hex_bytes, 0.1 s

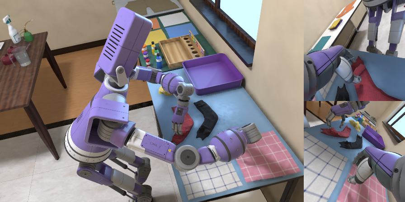R 257 1022 781, 0 100 0, -20 0 98, 48, tips 15 15 124, 21 78 126, 4 79 125, -12 79 122. L 12 1057 960, 6 100 6, 47 -8 88, 53, tips 15 -13 124, 21 -81 126, 4 -81 125, -13 -81 121. Base. Camera 1876, -9 66 75, 99 13 0

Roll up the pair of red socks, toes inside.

8008008008008008007F58008008008008008008008008008008008008017F27FA7B38067FB66C800800800800800800800800800800800800800800800
